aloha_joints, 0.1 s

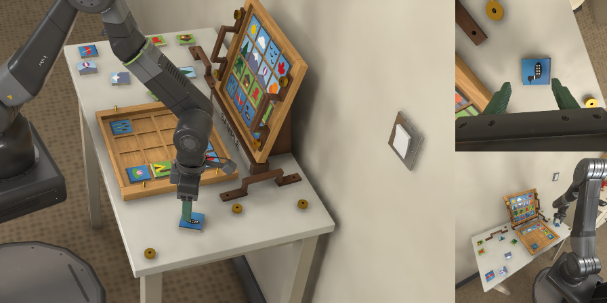R joints 40 43 92 0 45 -4, 383 -356 872, 0 0 -100, -59 -81 -1, 66. Torso joints 455. Base. Camera -175 -1270 2019, 43 60 -67, 85 -52 8
[0.700, 0.751, 1.604, 0.007, 0.787, -0.072, 0.60, 0.455, 0.000, 0.000, 0.000]

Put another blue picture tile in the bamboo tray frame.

[0.720, 0.781, 1.585, 0.003, 0.775, -0.034, 0.60, 0.455, 0.000, 0.000, 0.000]
